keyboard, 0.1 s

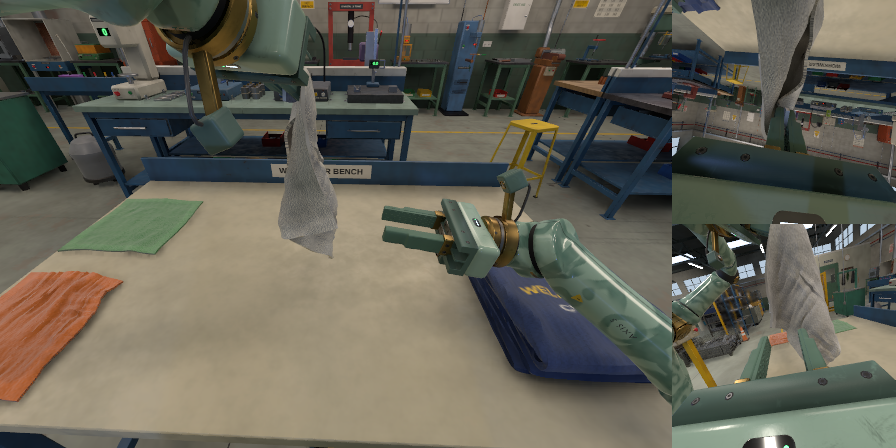R 77 216 302, -99 -12 12, 12 0 99, 39. L -52 56 353, 28 50 82, -94 -2 34, 3. Base. Head 0 36. Camera 1287, 0 58 81, 100 0 0

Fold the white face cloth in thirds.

L> x2
